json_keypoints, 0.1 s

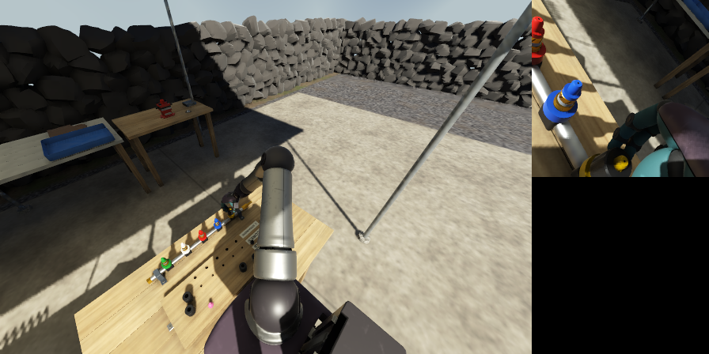R 570 -213 70, 0 0 -100, 87 49 0, 25, tips 13 26 124, 25 66 125, 5 65 125, -10 40 61, -21 40 55. Base. Camera 0 91 887, 51 -53 -68, -72 -69 0
{"arm": {"points": [569.8, -213.2, 189.8, 550.3, -223.6, 69.8, 589.0, -201.6, 69.8], "thumb": [13.5, 26.0, 124.1], "index": [24.8, 66.2, 125.2], "middle": [5.4, 64.8, 124.6], "ring": [-9.6, 40.3, 60.7], "little": [-20.7, 39.9, 54.7]}, "base": [0.0, 0.0, 0.000]}

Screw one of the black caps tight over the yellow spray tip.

{"arm": {"points": [569.1, -211.3, 189.9, 554.0, -210.0, 70.0, 583.4, -212.0, 69.9], "thumb": [18.8, 56.2, 112.5], "index": [22.1, 50.8, 120.3], "middle": [5.3, 51.5, 118.9], "ring": [-9.7, 40.3, 58.5], "little": [-20.7, 39.8, 52.7]}, "base": [-0.1, 0.3, 0.000]}
